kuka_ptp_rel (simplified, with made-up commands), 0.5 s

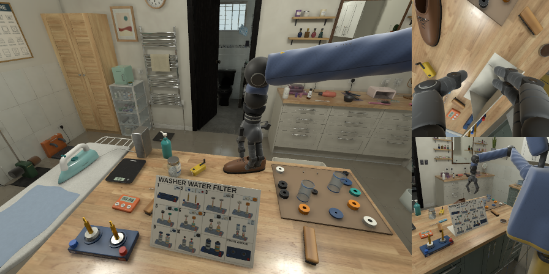R joints 127 50 -127 113 -74 18 -35, 701 -349 318, 0 1 -100, -100 -6 0, 55, tips 0 -40 177, 15 38 178, -15 38 178. Torso joints 815. Base. Camera 144 -31 795, 83 -22 -51, -25 -97 0

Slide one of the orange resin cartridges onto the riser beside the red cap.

PTP_REL {A1 -1.84, A2 12.00, A3 -4.16, A4 -0.83, A5 -1.08, A6 -7.09, A7 -11.35}
GRIP(54.9)
